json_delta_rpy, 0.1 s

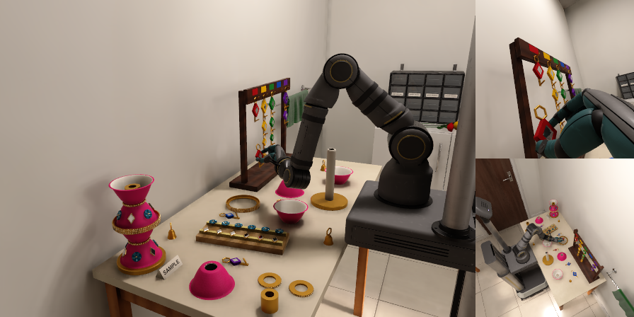R 507 -31 166, 93 -23 -28, -7 -88 47, 14, tips 13 20 105, 13 55 106, 6 37 53. Base. Camera 17 1027 537, 46 -83 -31, -88 -47 -3

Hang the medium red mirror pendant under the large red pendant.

{"arm": {"position": {"x": 8.4, "y": -23.4, "z": 13.1}, "rotation": {"roll": -2.2, "pitch": -2.7, "yaw": 2.6}, "grip": 0.00}}
